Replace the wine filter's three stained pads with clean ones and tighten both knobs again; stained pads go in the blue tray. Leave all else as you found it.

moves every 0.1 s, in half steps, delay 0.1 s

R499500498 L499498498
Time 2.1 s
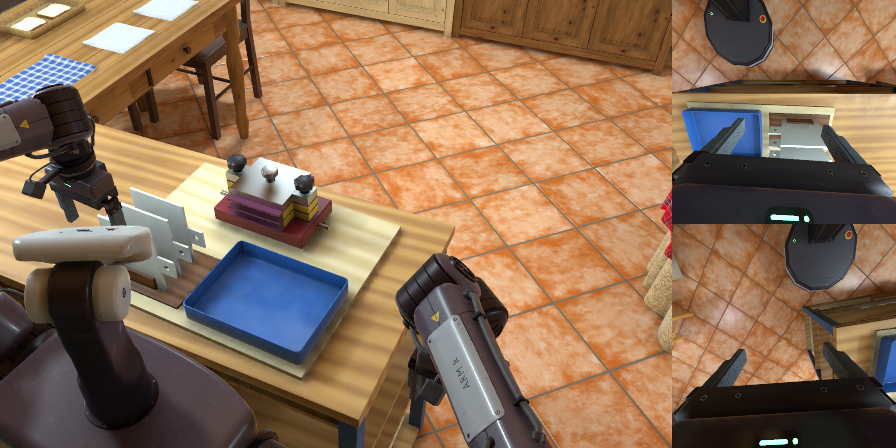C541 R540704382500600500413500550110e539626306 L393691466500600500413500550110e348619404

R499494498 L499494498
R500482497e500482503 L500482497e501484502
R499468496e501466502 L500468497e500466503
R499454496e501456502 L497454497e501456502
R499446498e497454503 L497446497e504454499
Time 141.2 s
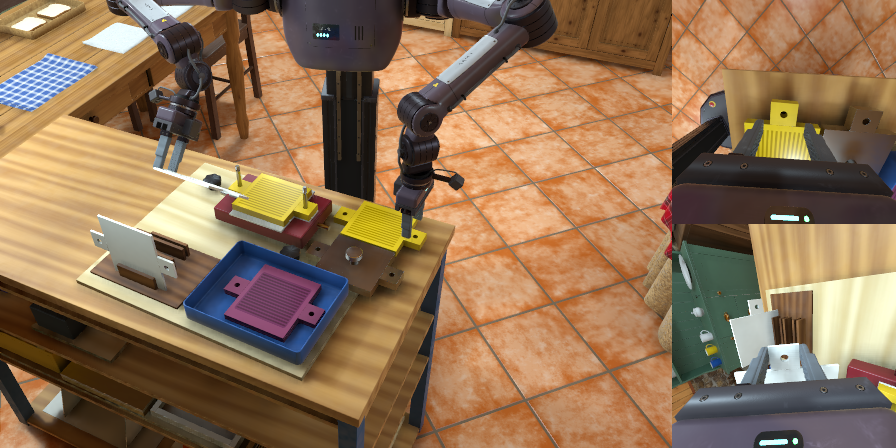C541 R404716543470574440534567566043e372654639 L540748528500600500455500411058e594639562

R549504522532500485500e507492425
R547504521527500486500e510472433
R545500521526500487500e513456446
R543500522526500487500e514452453
R547500524527500486500e518456452
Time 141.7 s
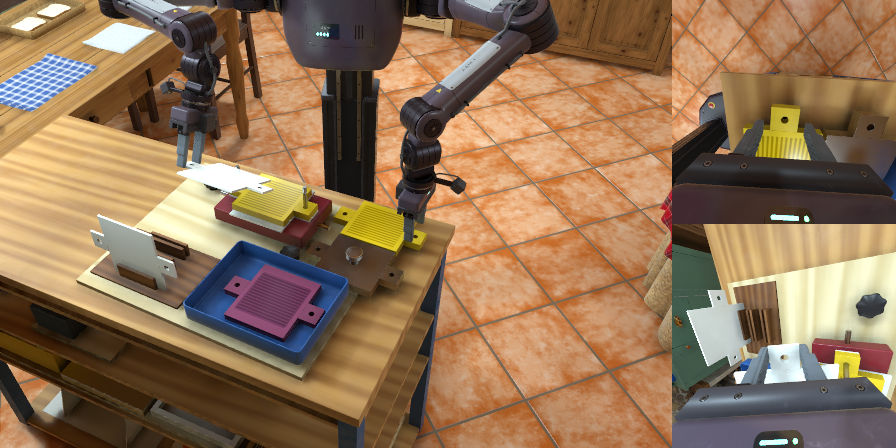C541 R417717549482592465542539582043e374646620 L541750528500600500455500411058e595642562

R554500526530500483500e522458451
R562506532532500482500e526464449
R566510537530500483500e528462452
R563518537527500486500e526466456
R552522533521500488500e524478463
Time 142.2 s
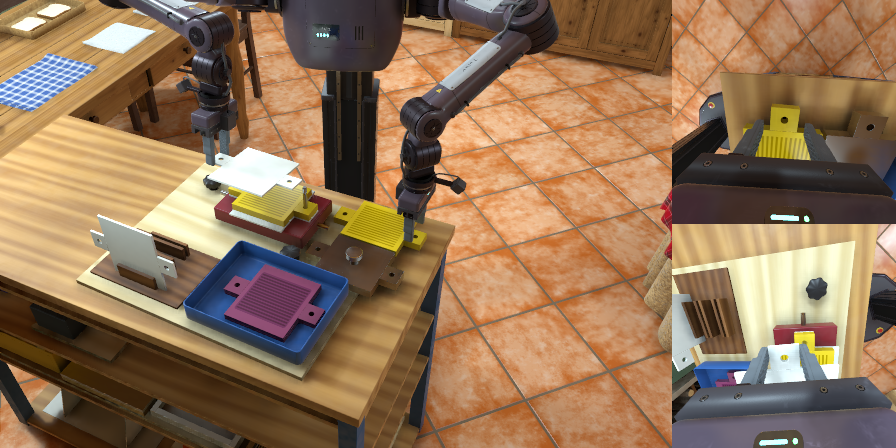C541 R433720558496600493546508589043e381636608 L541750528500600500455500411058e596642562

R534520524514500492500e517488473
R518514513506500495500e512488486
R508508507e507494492
hold
hold
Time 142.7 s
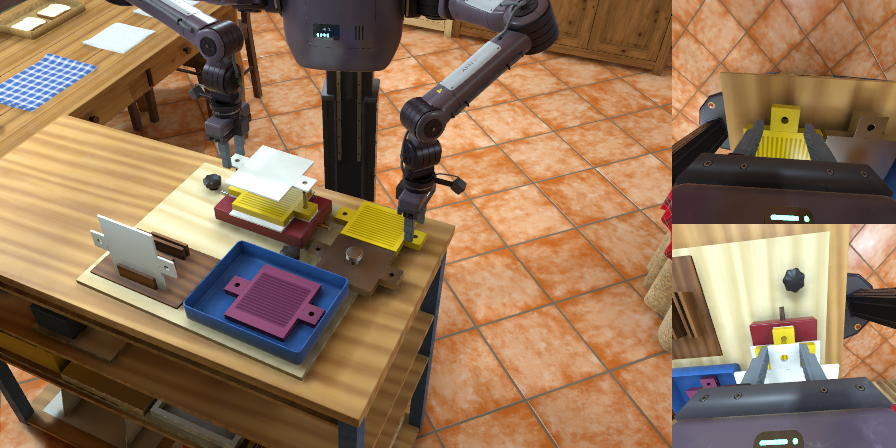C541 R438724561500600500546500589043e383633605 L541750528500600500455500411058e596642562

hold
hold
hold
L498498501
R498498501
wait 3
R501502504 L501504502
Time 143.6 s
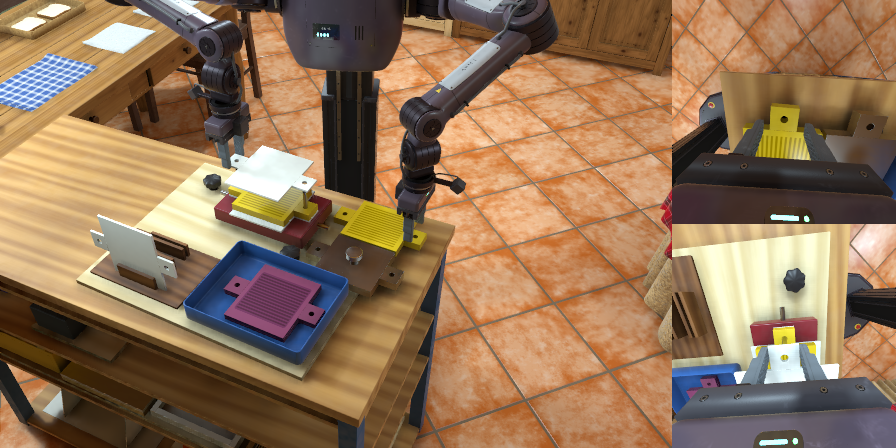C541 R438724561500600500546500589043e383633605 L541750528500600500455500411058e595642562

R501510504 L501510502
R500532503 L501516502
R500554500 L501522502
R500560503 L500524503
R500554503 L500522503
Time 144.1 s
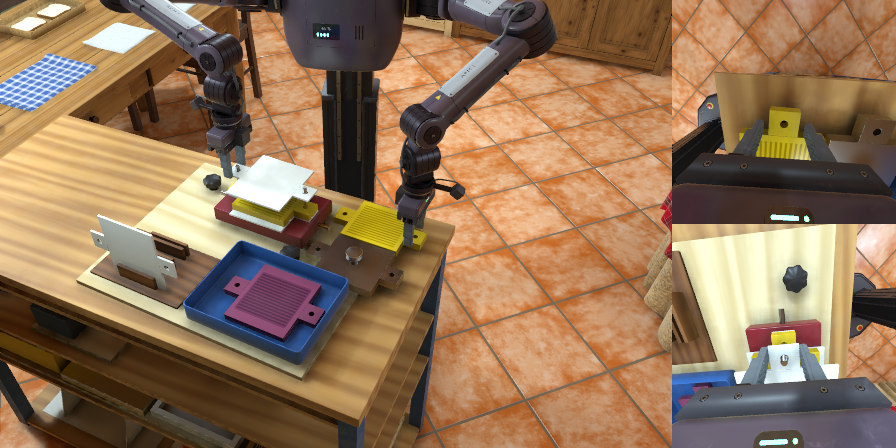C541 R438734561500600500546500589043e383638602 L541755528500600500455500411058e594645561

R501536502 L501516502
R501520502 L503508503
R501510504 L503502503
R501504504
hold
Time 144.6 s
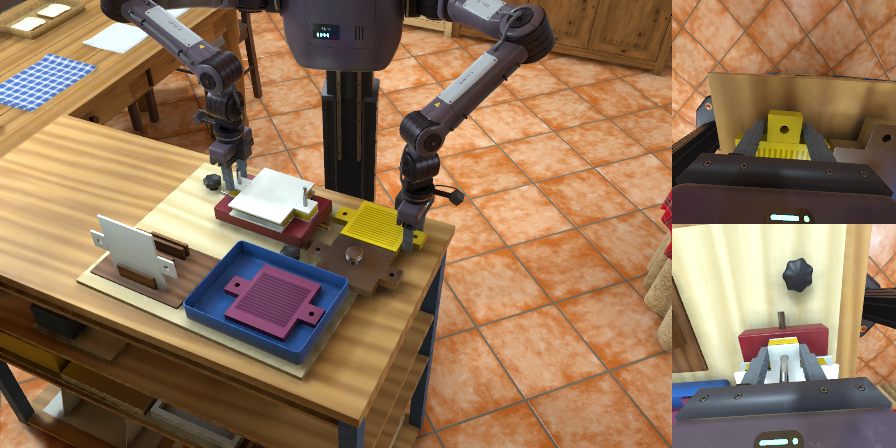C541 R438740561500600499546500589043e383640601 L541758528500600500455500411058e594646561

R501500502
R501500502501498502500 L500498503500500500475
hold
hold
hold
